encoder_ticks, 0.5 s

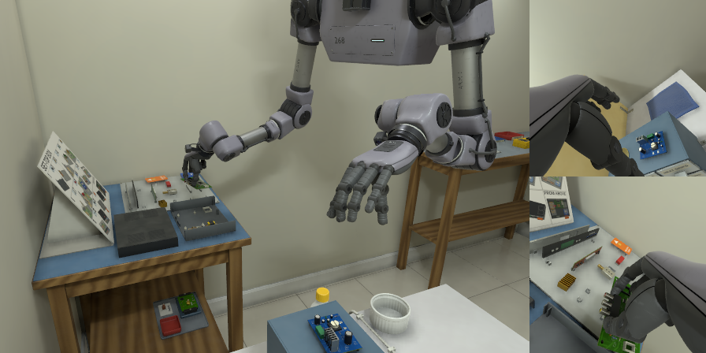R joints -12 15 91 -26 -79 104, 339 -484 94, 12 -6 -99, -7 -100 6, 17, tips 15 24 124, 22 69 125, 5 45 63, -12 42 56, -28 40 51. L joints -15 10 132 0 -60 0, 437 314 294, 35 14 -93, -94 10 -34, 96, tips 15 12 123, 26 -105 124, 5 -106 125, -16 -106 122, -40 -102 103. Torso joints 639. Base. Camera 915 654 566, -59 -73 -34, -78 62 1
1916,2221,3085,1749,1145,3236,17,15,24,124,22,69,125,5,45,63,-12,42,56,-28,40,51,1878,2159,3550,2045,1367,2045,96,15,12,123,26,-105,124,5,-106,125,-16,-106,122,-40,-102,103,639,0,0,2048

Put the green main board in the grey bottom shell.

2164,2055,2823,1645,1018,3318,2,18,45,119,20,49,118,5,45,63,-12,42,56,-27,40,51,1877,2160,3550,2047,1367,2046,96,15,12,123,26,-105,124,5,-106,125,-16,-106,122,-40,-102,103,639,0,0,2048
